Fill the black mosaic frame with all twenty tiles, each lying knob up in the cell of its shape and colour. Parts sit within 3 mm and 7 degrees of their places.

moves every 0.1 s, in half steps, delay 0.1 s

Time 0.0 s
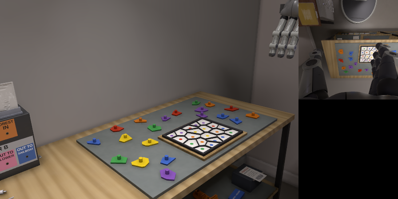C519 R629533480500600500420500440152t500408676i530590678m500590678r470590678e651423393

hold
B503500506
B510500520
B519501537
B526501552
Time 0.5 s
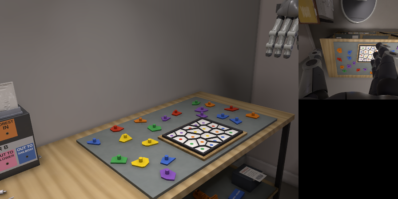C519 R623533480500600500423500437152t500408676i530590678m500590678r470590678e649423394

R494502501 B530502559
B530502560
B526501552
B520501539
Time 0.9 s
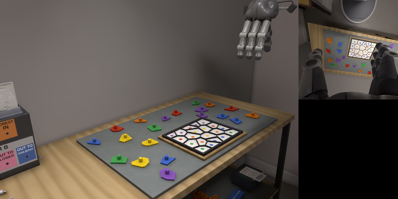C519 R592533482500600500437500423152t500408676i530590678m500590678r470590678e635423402

B512500524
R504498499
R506498501
hold
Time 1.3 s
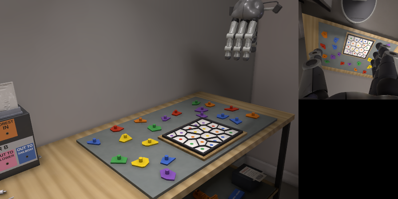C519 R587533481500600500440500420152t500408676i530590678m500590678r470590678e632423403

hold
hold
hold
hold
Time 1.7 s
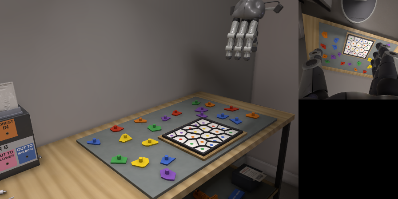C519 R587533481500600500440500420152t500408676i530590678m500590678r470590678e632423403

Ri500502499r500502499
Ri500510495r500510495
Ri500520490r500520490
Ri500523487r500523487
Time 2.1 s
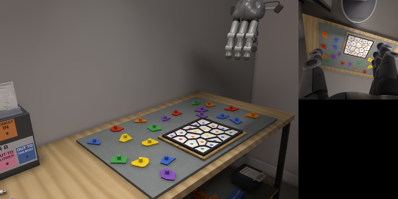C519 R587533481500600500440500420152t500408676i530596676m500590678r470596676e632423403

Ri500524484r500524484
hold
Ri500509492r500509492
hold
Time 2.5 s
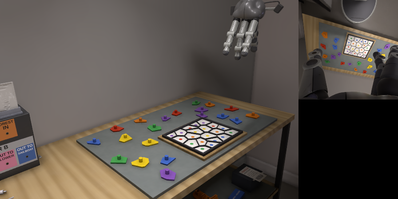C519 R587533481500600500440500420152t500407676i530622659m500590678r470622659e632423403

Ri500502498
R494506499
R483520498500502500500
R465540498500506500500
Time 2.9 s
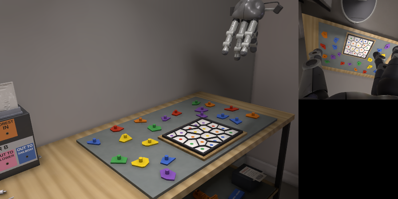C519 R585535481500600500439500421152t500407676i530625656m500590678r470624657e631423404

R448560496500508500500
R435574493500510500500
R427582492501512502500
R425586493501512502500
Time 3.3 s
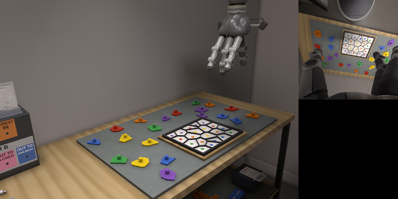C519 R574548480501600500434500425152t500407676i530625656m500590678r470624657e621425410

R424588492501512502500
R425584493501510502500
R433576493500510503500
R445562496500508503500
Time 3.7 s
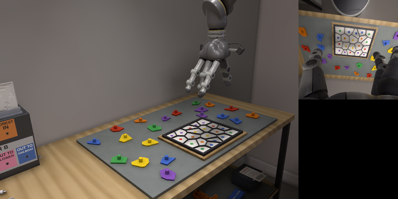C519 R557567478501600500428501431152t500407676i530625656m500590678r470624657e603431419

R461546496503506503500
R475528497
hold
hold
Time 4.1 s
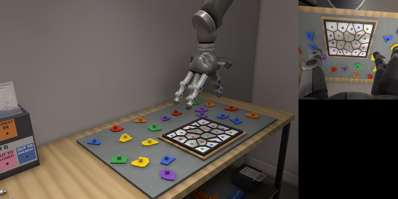C519 R550576478500600500425500434152t500407676i530625657m500590678r470624657e593436424

hold
hold
R504504505500508500500t500507500m500493500
R508508514500518500500t500512500m500488500
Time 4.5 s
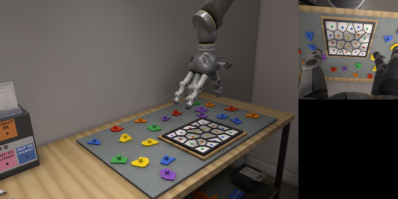C519 R550576478500600500423500436152t500409676i530625656m500588678r470624657e593436424

R516512523500528500500t500511500m500489500
R521516529500534500500t500509499m500490499
R524520532500540500500t500507499m500489499
R523520535500544500500t500507500m500489500e479516515
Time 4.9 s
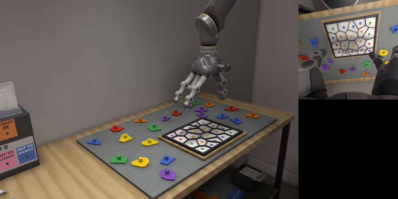C519 R554580484500600500409500458127t500422676i530625656m500572678r470624657e591439427

R525520537500546500500t500507500m500488500e479518515
R525520537500544500500t500507500m500488500
R526520535500544500500t500508500m500488500
R526520535500544500500t500508499m500488500
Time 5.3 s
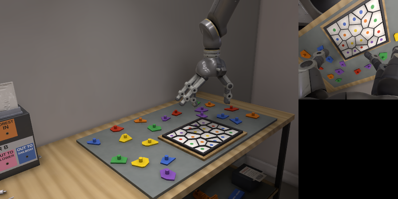C519 R559584491500600500401500487107t500429676i530625656m500560678r470624657e587442430

R526522535500544500500t500508499m500488500
R523520535500544500500t500509500m500488500
R526520535500544500500t500509500m500488500
R526520535501544502500t500510500m500488500
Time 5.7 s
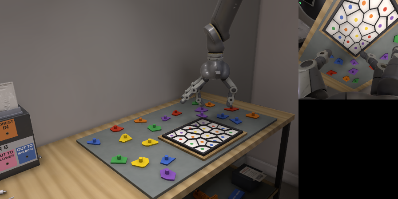C519 R565589500500600499403500526080t500440676i530625657m500543678r470624657e583447436

R525520537503546500500t500510500m500488500
R523522535502546499500t500510500m500488500e478528518
R523520535500544500500t500512500m500488500e479528519
R525520534500544500500t500512500m500488500
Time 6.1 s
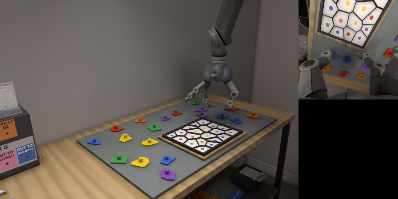C519 R570594508500600499418500558054t500451676i530625657m500529678r470624657e579453441

R526520535500544500500t500512500m500495500
R525520537500544500500t500512500m500495500
R523522535501544502500t500512500
R525520534503544500500t500512500
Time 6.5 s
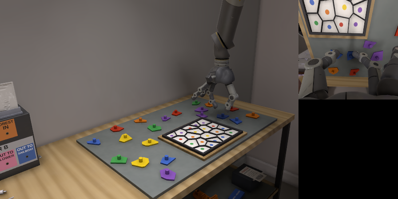C519 R576598516500600499443500582033t500465676i530625657m500522678r470624657e577459447

R524518532502540499500t500512500
R520516528500536500500t500505498i500498502m500491497r500499501
R515512521500526500500t500503500i500500501m500499500r500501500
R511508514501518502500t500505499i500499501m500494498r500499501
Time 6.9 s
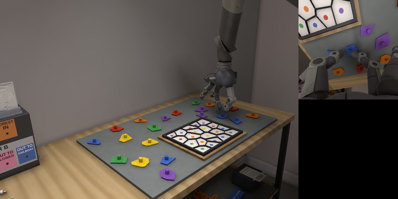C519 R580602522500600499466501594019t500474675i530624657m500517677r470624657e575464450

R505504506t500511497i500495504m500487495r500494505
R501502502500502500500t500501500i500500499m500501500r500499501
R500500500t500499501i500505496m500508502r500503497
Rm500511504r500505496
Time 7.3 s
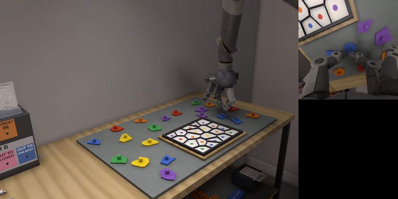C519 R581603523500600500472500596009t500480674i530618662m500512675r470619662e575466452

Ri500505496r500504497
R500504500i500503497
R500510503
R500512503i500501499
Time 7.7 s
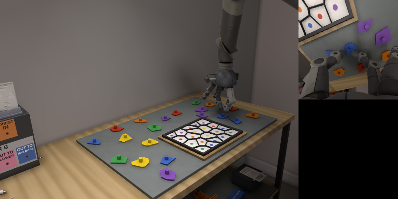C519 R581604523500600500472500596019t500477676i530624657m500520678r470624658e575467452

R500510500
R500510500
R500510500
R500510500
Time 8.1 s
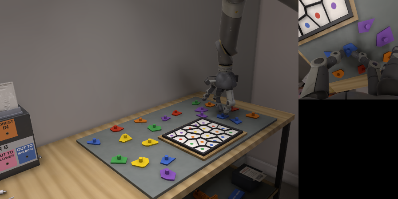C519 R581606524500600500472500596020t500477676i530625657m500520678r470624658e575468453

R502510499
R502510499
R500510500
R500510500
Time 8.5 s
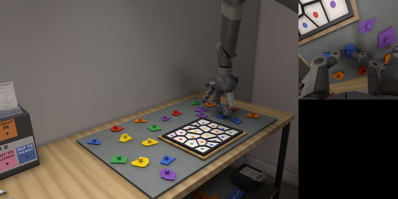C519 R581608524500600500471500596020t500477676i530625657m500520678r470624658e575469454

R500510500e493510501
R500510500
R500512500
R502514499m500501500
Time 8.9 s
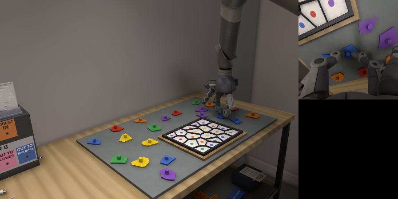C519 R581610524500600500472500596019t500477676i530625657m500519678r470624658e574471454

R502498499
hold
R500500500m500502501
Rm500501500
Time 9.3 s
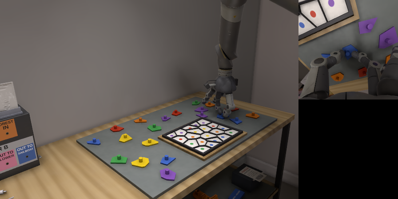C519 R581610524500600500472500596020t500477676i530625657m500520678r470624658e574471454

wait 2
Rm500500501
Rt500504500m500496500
R502498499502498499500
Rt500504500m500495500
Rt500504500m500496500
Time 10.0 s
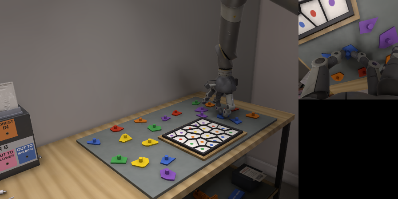C519 R582610524500600500471500596013t500481676i530625657m500517678r470624658e574470454

Rt500504500m500496500
Rt500501500m500499500
Rt500502499i500496503m500496498r500499501
Ri500494505r500496503
Rt500503499i500493506m500495498r500495504
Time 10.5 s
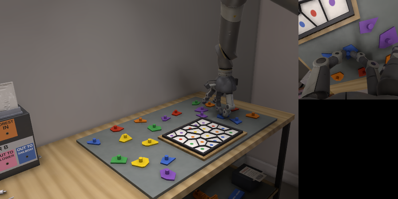C519 R581609524500600500471500596010t500482676i530622659m500515678r470623659e574470454

Ri500493506r500496503
Ri500493505r500494505
Ri500496503r500493505
R500498500t500503499i500497502r500495504
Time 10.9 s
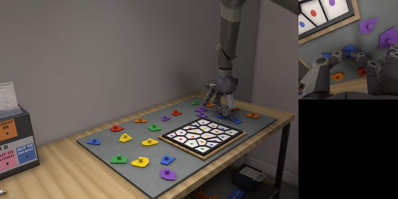C519 R581610524500600500471500596010t500482676i530615665m500515678r470618663e574470454

R499490498500502500500i500497502r500498501
R499474496500504500500r500498501
R496462488500512500500
R491460473500528500500
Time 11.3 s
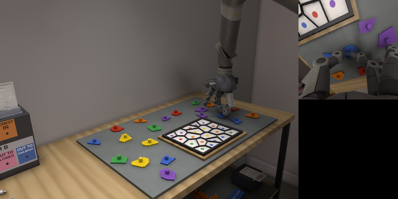C519 R581606523500600501473500596010t500482676i530611668m500515678r470612667e574467451

R488466456500548500500
R482476440500566500500
R479484427499578498500e457492427
R479492420499586498500e452500421
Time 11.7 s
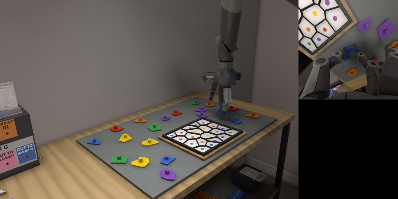C519 R579599514500600501507499600010t500482676i530611668m500515678r470611667e570463442

R477498418500590500500e455506418
R477500418500590500500e458510416
R477500418498590501500e461514413
R477502418498590501500
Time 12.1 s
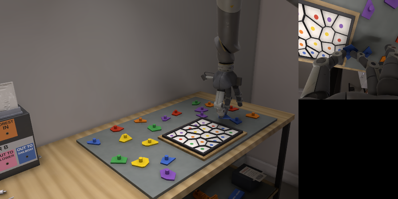C519 R573598494500600500574500567010t500482676i530611668m500515678r470611667e558464418

R477502421500588500500
R479502427500582500500
R481508435499570498500
R487516452499554498500
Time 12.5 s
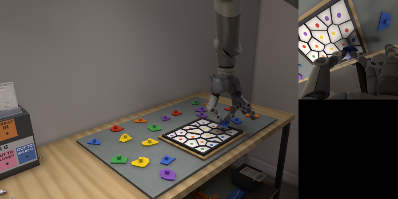C519 R568599477500600501600500508010t500482676i530611668m500515678r470611667e552469399

R492522468498538501500
R496526483498520501500
R499522493500508500500
R499512498
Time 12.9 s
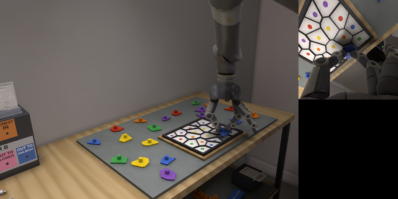C519 R567604470500600500599500483010t500482676i530611668m500515678r470611667e549473395

hold
hold
R500504500
R500508500
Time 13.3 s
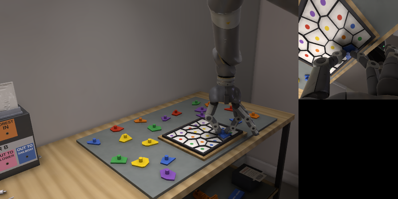C519 R567605470500600500598500483010t500482676i530611668m500515678r470611667e549474395

R500510500
R500508500
R500504500
hold
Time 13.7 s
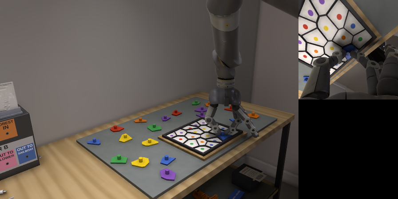C519 R567606470500600500598500483010t500482676i530611668m500515678r470611667e548475395

hold
R500502500t500502500m500498500
Rt500501500m500499500
Rt500498500m500501500
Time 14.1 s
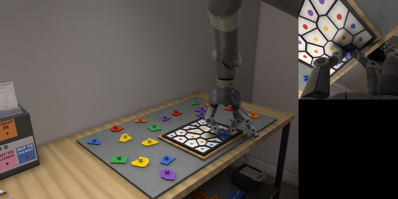C519 R566607470500600500598500483010t500482676i530611668m500516678r470611667e548475395

Rt500496500m500502500
Rt500495500m500503499
R500498500t500496500
R499486498500498500500
R493474495500494500500t500498500i500504497r500504497
